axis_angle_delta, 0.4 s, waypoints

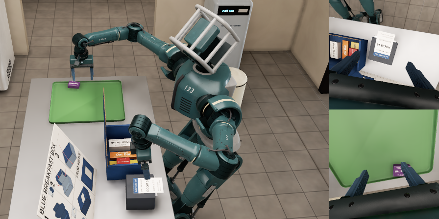R 465 -442 947, 0 1 -100, 98 -21 -1, 77. L 399 331 1085, -19 -13 -97, 26 95 -17, 110. Base. Camera 782 1298 2171, -32 -71 -63, -93 36 7

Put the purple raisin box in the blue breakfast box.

right position: 3.6 -7.1 -0.9; rotation: -0.05 -0.02 -1.00 11.7
left position: 0.0 0.0 0.0
base: 0.0 0.0 0.0
